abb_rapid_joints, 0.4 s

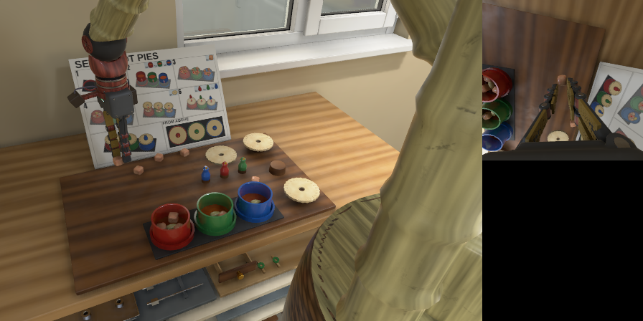R joints -28 47 28 62 0 42 100, 665 332 119, 2 0 -100, 95 31 2, 19. Torso joints 432. Base. Camera -113 337 651, 74 -31 -59, -34 -94 6
MoveAbsJ [-27.6,47.1,27.5,62.1,-0.4,41.9,99.7], vmax, fine, tool0;
g_MoveTo 19.3;
Set_torso [432.0];
Set_base [0.0,0.0,0.0];

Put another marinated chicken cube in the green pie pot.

MoveAbsJ [-25.4,32.1,36.1,79.5,-0.7,31.5,104.1], vmax, fine, tool0;
g_MoveTo 16.6;
Set_base [0.2,0.2,0.0];
